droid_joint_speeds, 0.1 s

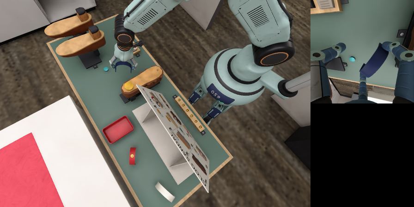R joints 53 43 93 -8 32 -88, 316 -497 96, -2 -22 -98, 74 65 -16, 91, tips 0 -49 146, 48 29 146, -47 30 147. Torso joints 315. Base. Camera 594 -98 746, -31 -17 -94, -65 75 7

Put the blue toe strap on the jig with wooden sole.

[0.08, -0.12, 0.10, 0.47, 0.09, 1.24, 0.47, 0.000, 0.000, 0.000, -0.011, -0.010, -0.002, 0.011, -0.015, -0.001, 0.000, 0.000, 0.000, 0.00]
